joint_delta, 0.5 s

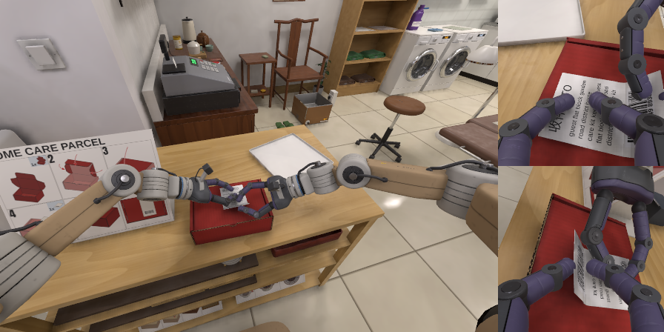R joints 58 48 -78 97 -26 13 119, 441 -95 109, 24 85 -46, 92 -5 39, 10, tips 0 -14 146, 0 13 146. L joints 60 5 -60 55 -49 1 128, 504 -77 93, 17 -81 -56, -98 -21 0, 13, tips 0 16 146, 0 -14 146. Torso joints 497. Base. Camera 101 -23 582, 70 -19 -68, -27 -96 0

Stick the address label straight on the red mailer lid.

R540455507410393590616508t500494500i500502500 L498497495493500497498503t500500500i500497502 B500500500
